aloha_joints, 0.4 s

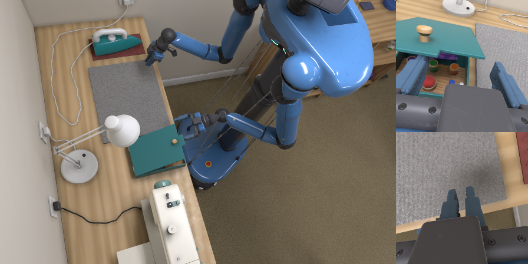R joints 17 -7 120 4 -90 -11, 457 -311 1019, 40 -4 -91, -9 -100 1, 14. L joints -41 -32 119 -66 -43 74, 409 116 1042, 95 0 -32, 0 -100 0, 94. Torso joints 831. Base. Camera 730 617 2375, -28 -32 -91, -94 29 19
[-0.708, -0.558, 2.074, -1.150, -0.744, 1.293, 1.00, 0.291, -0.117, 2.099, 0.076, -1.573, -0.186, 0.15, 0.831, 0.000, 0.000, 0.000]

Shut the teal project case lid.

[-0.843, -0.571, 1.866, -1.388, -0.801, 1.651, 1.00, 0.291, -0.118, 2.100, 0.076, -1.572, -0.187, 0.15, 0.831, 0.000, 0.000, 0.000]
